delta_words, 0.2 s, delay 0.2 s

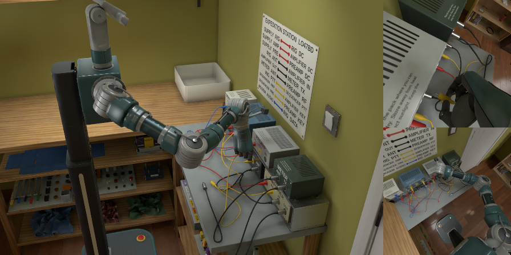R 220 906 1304, 10 92 39, 9 38 -92, 0, tips 19 36 105, 19 57 107, 6 45 62, -11 44 55, -22 42 50. Base. Camera 1031, -1 51 86, 100 1 0

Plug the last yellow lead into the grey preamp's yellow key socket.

R left 11 up 1 near 2 tipaway 0 close 1t501508496i501492495m500500499r501500500l500500501 B500500500
